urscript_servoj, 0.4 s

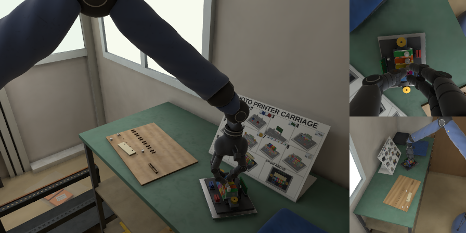R joints 22 131 -109 85 -9 44 8, -117 -1057 99, 2 3 -100, 45 89 4, 1, tips 0 -14 176, 15 12 177, -15 8 176. Torso joints 626. Base. Camera -692 -567 736, 79 -39 -47, -45 -89 -1
servoj([0.3917, 2.2872, -1.9031, 1.4816, -0.1635, 0.7729, 0.1348])
rq_move(253)
set_thumb([0.000, -0.014, 0.176])
set_index([0.015, 0.012, 0.177])
set_middle([-0.015, 0.008, 0.176])
set_torso([0.626])
set_base([0.000, 0.000, 0.0000])

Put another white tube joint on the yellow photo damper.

servoj([0.3961, 2.2814, -1.9067, 1.4795, -0.1624, 0.7691, 0.1349])
rq_move(255)
set_thumb([0.000, -0.011, 0.175])
set_index([0.015, 0.008, 0.176])
set_base([0.000, 0.000, 0.0003])
